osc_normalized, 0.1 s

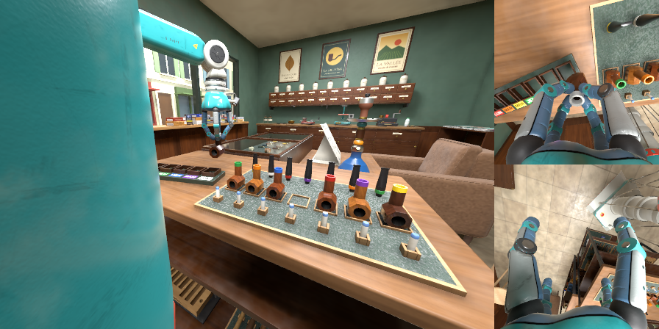R 341 -299 1128, 0 1 -100, 0 100 1, 126, tips 0 -73 123, 72 0 123, 0 72 123, -72 0 123. L 321 569 1004, 0 0 -100, 90 -43 0, 14, tips 0 14 123, 13 0 123, 0 -14 124, -14 0 123. Base. Head 58 16. Camera 126 79 1065, 50 82 -28, 85 -53 0

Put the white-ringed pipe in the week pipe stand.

[0.000, 0.000, 0.000, 0.000, 0.000, 0.000, -1.00, 0.000, 0.000, 0.000, 0.000, 0.000, 0.000, 0.000, 0.000, 0.000, 0.000, 0.000, 0.000, -0.018, 0.046, -0.051, -0.001, -0.001, 0.009, 1.00, 0.000, 0.000, 0.000, 0.000, 0.000, 0.000, 0.000, 0.000, 0.000, 0.000, 0.000, 0.000, 0.000, 0.000, 0.000, 0.000, 0.000]
